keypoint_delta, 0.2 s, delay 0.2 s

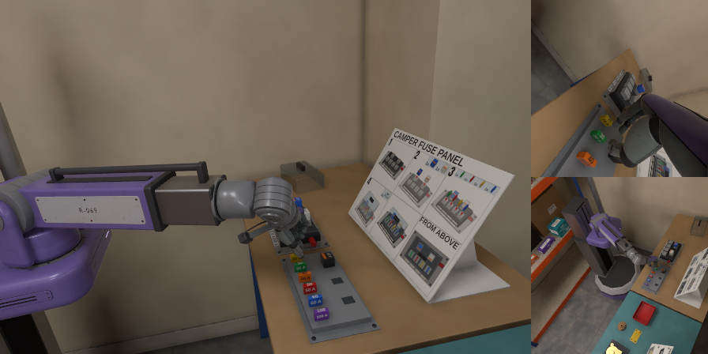R 33 452 684, 37 93 6, -15 -1 99, 18, tips 15 31 122, 23 64 123, 6 64 123, -9 31 78, -18 33 70. Base. Camera 530, -3 36 93, 100 9 0

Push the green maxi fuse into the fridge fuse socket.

R500502500500500495499501504t500500500i500500500m500500500r500500499l500499501 B500500500
